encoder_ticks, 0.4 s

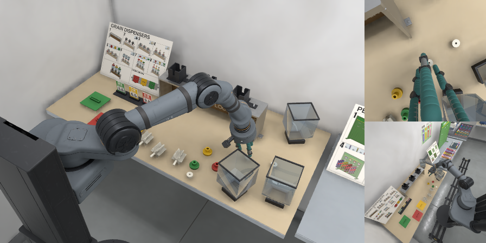R joints 65 -37 77 68 13 20 -66, 625 -378 64, 34 -8 -94, 26 -95 17, 46. Torso joints 860. Base. Camera -354 -652 1164, 62 38 -69, 52 -85 -1
2784,1631,2919,2819,2196,2270,1294,46,860,0,0,2048

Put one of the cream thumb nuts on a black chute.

2794,1635,2938,2794,2211,2273,1278,46,860,0,0,2048
